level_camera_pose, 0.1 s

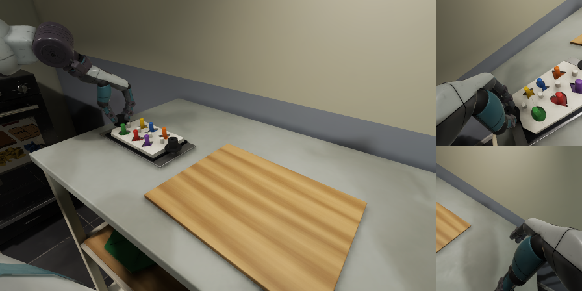R 388 131 98, 0 100 1, 60 0 80, 119, tips 21 -14 152, 30 130 154, 6 130 155. L -313 310 697, 0 100 0, -62 0 -79, 17, tips 22 -39 152, 34 -75 154, 9 -77 154. Camera 362, 1 51 86, 100 -3 0
R597533275500600501560500580119t500500500i500500500m500500500 L422578424500600500438500421017t500500500i500500500m500500500

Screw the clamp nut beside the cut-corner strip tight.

L421579424500600500440500420002t501485496i499508498m500508498
